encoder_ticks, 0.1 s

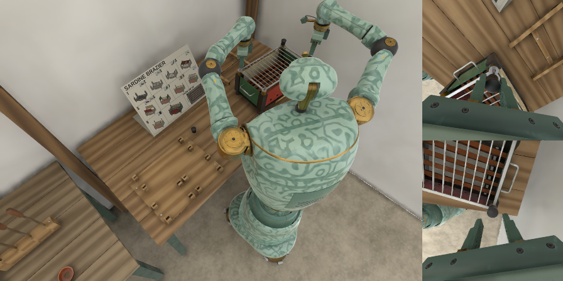R joints 123 51 -101 83 144 -121 21, 551 -337 1050, 0 0 -100, 79 -61 0, 40. L joints 114 5 -95 58 141 -114 -22, 591 24 1025, 1 0 -100, 92 -38 1, 26. Torso joints 261. Base. Camera -339 407 1912, 51 -11 -85, -26 -96 -4
3444,2624,899,2997,3689,675,2287,40,3349,2099,963,2706,3651,752,1799,26,261,0,0,2048

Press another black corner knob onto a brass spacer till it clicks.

3444,2624,899,2997,3689,675,2287,40,3343,2098,961,2699,3646,751,1795,17,260,0,0,2048
